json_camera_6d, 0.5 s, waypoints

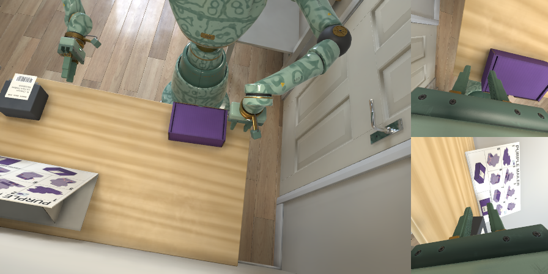R -485 -212 928, -11 98 -15, 9 -14 -99, 30. L 116 -34 910, -14 38 91, -99 -14 -9, 36. Base. Camera 948, 13 -38 -92
{"right": {"position": [-0.485, -0.212, 0.928], "rotation": [0.989, 0.127, 0.077, 0.095, -0.142, -0.985], "gripper": 0.030}, "left": {"position": [0.116, -0.034, 0.910], "rotation": [-0.098, 0.912, -0.397, -0.986, -0.144, -0.088], "gripper": 0.036}, "base": [0.000, 0.000, 0.000]}

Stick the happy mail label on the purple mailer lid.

{"right": {"position": [-0.647, -0.268, 0.970], "rotation": [0.988, 0.127, 0.085, 0.119, -0.289, -0.950], "gripper": 0.030}, "left": {"position": [0.116, -0.034, 0.910], "rotation": [-0.098, 0.912, -0.398, -0.986, -0.144, -0.087], "gripper": 0.036}, "base": [0.000, 0.000, 0.000]}
